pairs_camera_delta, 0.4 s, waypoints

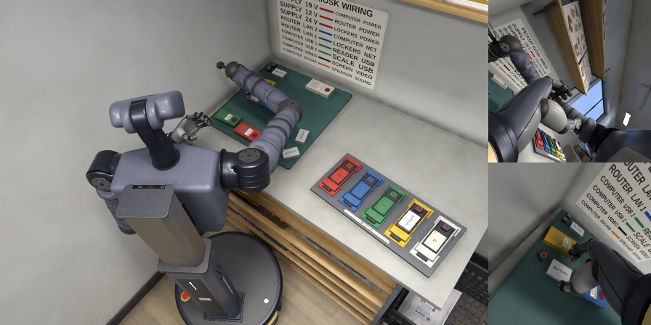R 45 -326 1593, 15 58 80, 64 -67 37, 50, tips 15 14 125, 24 79 126, 6 79 125, -10 40 66, -22 39 60. L -155 -116 1196, 65 20 -73, -43 89 -14, 52, tips 15 -14 124, 21 -80 125, 4 -80 125, -12 -81 122, -27 -83 109. Base. Camera 1154, -15 -58 -80

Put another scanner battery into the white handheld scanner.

R: position x=+3 y=+17 z=+26 rotation rx=+0.2 ry=-0.1 rz=-0.1 thumb thumb_x=+0 thumb_y=+0 thumb_z=+0 index index_x=+0 index_y=+0 index_z=+0 middle middle_x=+0 middle_y=+0 middle_z=+0 ring ring_x=+0 ring_y=+1 ring_z=+0 little little_x=+0 little_y=+0 little_z=-1 | L: position x=+0 y=+0 z=+0 thumb thumb_x=+0 thumb_y=+1 thumb_z=+0 index index_x=+0 index_y=+0 index_z=+0 middle middle_x=+0 middle_y=+0 middle_z=+0 ring ring_x=+0 ring_y=+0 ring_z=+0 little little_x=-1 little_y=-1 little_z=+1 | base forward=+0 left=+0 turn_left=+0.0
